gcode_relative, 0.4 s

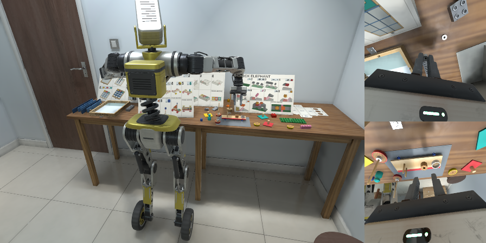R 428 -464 109, -47 -5 -88, 16 -99 -3, 32. L 524 389 67, 0 0 -100, -48 -88 0, 13. Base. Camera -993 -405 643, 87 22 -44, 23 -97 -3

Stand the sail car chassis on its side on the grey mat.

T1 G91 G1 X-10.1 Y-0.2 Z-30.3 A-1.3 B1.6 C-5.9 S31.6
T2 G91 G1 X0.0 Y0.0 Z0.0 A0.0 B0.0 C0.0 S0.0
